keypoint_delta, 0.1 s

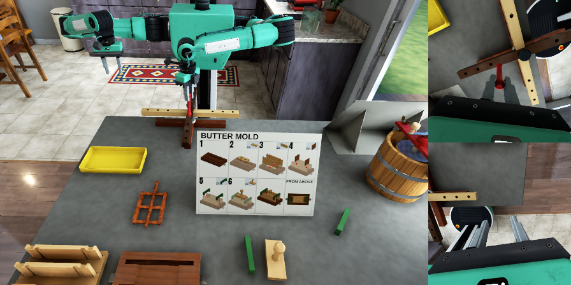R -439 503 1064, 0 100 0, -99 0 -15, 46. L -98 569 960, 0 100 0, 53 0 85, 18. Base. Camera 787, 1 65 76, 100 -2 0

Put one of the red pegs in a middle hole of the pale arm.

R500500500 L449495526495500498500500505 B500500500
